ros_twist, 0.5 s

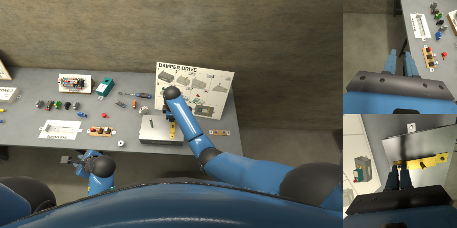R 502 -22 97, -1 0 -100, -99 10 1, 9. L 260 376 204, 26 72 -64, 94 -34 -1, 22. Base. Camera 95 -3 881, 49 -2 -87, -4 -100 0

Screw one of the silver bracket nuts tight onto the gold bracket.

right_twist: {linear: {x: 0.006, y: -0.002, z: 0.000}, angular: {x: 0.00, y: 0.00, z: -0.69}}
right_gripper: {position: 0.000}
left_twist: {linear: {x: 0.000, y: 0.000, z: 0.000}, angular: {x: 0.00, y: 0.00, z: 0.00}}
left_gripper: {position: 0.022}
cmd_vel: {linear: {x: 0.000, y: 0.000}, angular: {z: 0.000}}
